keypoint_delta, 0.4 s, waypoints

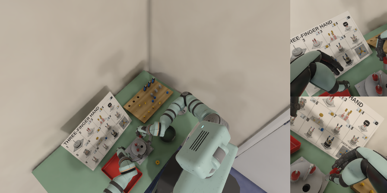R -46 1157 433, -14 98 -16, -77 0 64, 9, tips 13 29 104, 20 50 105, 5 50 105. L -126 1104 319, 20 91 36, 77 8 -63, 24, tips 13 -21 104, 18 -58 105, 4 -58 105. Base. Camera 2086, -1 85 53, 100 1 0

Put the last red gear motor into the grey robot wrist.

R507516456494500506508500495t501510497i499496499m500495498 L500500500496500502503500496t500500500i500500501m500500500
